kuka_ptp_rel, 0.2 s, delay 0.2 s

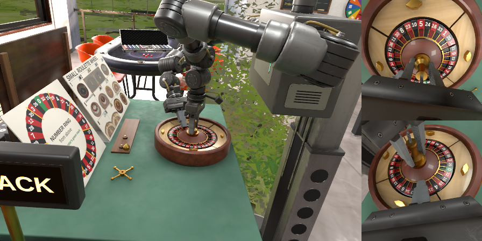R joints 73 38 -101 106 -44 20 37, 382 -95 59, -37 65 -67, 87 50 0, 0. L joints 103 -15 -122 113 -53 -1 -165, 344 -30 80, 0 0 -100, 32 95 0, 35. Torso joints 752. Base. Camera 387 861 557, 1 -89 -45, -100 -4 6

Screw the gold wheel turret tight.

L: GRIP(49.6)
